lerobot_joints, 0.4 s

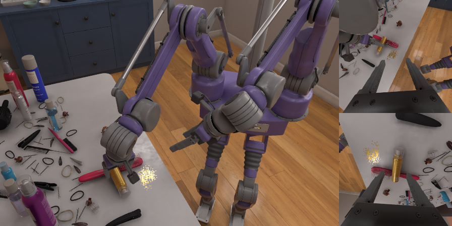R joints 9 36 112 -18 95 122, 478 -336 89, -28 -29 -92, 76 -65 -3, 64. L joints -20 18 106 39 80 88, 412 -149 220, -17 -64 -75, -97 26 0, 60. Torso joints 265. Camera 951 10 767, -74 -27 -62, -34 94 0
{"right_j1.pos": 8.9, "right_j2.pos": 35.6, "right_j3.pos": 111.7, "right_j4.pos": -17.7, "right_j5.pos": 95.4, "right_j6.pos": 121.7, "right_grip.pos": 80, "left_j1.pos": -19.9, "left_j2.pos": 18.1, "left_j3.pos": 105.8, "left_j4.pos": 38.7, "left_j5.pos": 80.3, "left_j6.pos": 88.2, "left_grip.pos": 75, "t1.pos": 265.1}

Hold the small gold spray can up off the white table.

{"right_j1.pos": 7.3, "right_j2.pos": 37.0, "right_j3.pos": 112.1, "right_j4.pos": -21.4, "right_j5.pos": 96.3, "right_j6.pos": 123.4, "right_grip.pos": 80, "left_j1.pos": -19.9, "left_j2.pos": 18.1, "left_j3.pos": 105.8, "left_j4.pos": 38.7, "left_j5.pos": 80.3, "left_j6.pos": 88.2, "left_grip.pos": 75, "t1.pos": 265.1}
